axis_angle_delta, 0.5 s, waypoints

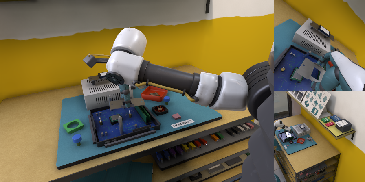R 428 -364 86, 0 0 -100, 43 -90 0, 52, tips 15 12 124, 24 79 125, 6 79 126, -10 43 56, -22 42 51. Base. Camera 233 118 356, 28 -86 -42, -96 -27 -7

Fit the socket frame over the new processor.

position: 3.3 3.7 -1.6; rotation: 0.03 -0.04 1.00 10.4; gripper: 3.7; thumb: 0.1 1.8 -0.2; index: -0.1 -0.9 -0.1; middle: 0.0 -0.9 -0.2; ring: 0.0 0.0 0.0; little: 0.1 -0.1 0.1
base: 0.0 0.0 0.0
